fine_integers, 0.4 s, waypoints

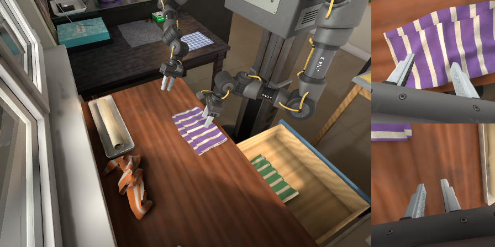R 449 -184 908, 51 17 -84, 86 -3 51, 28. L 385 92 886, 35 -5 -94, -47 -87 -12, 63. Camera 783 602 1606, -32 -57 -76, -86 51 -1
44855,-18429,90764,19638,19918,7291,2786,38471,9235,88638,-29537,7799,-5507,6347

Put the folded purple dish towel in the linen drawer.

46495,-20182,91079,19990,20073,6695,2786,39493,7970,88085,-30571,5165,-3682,6946
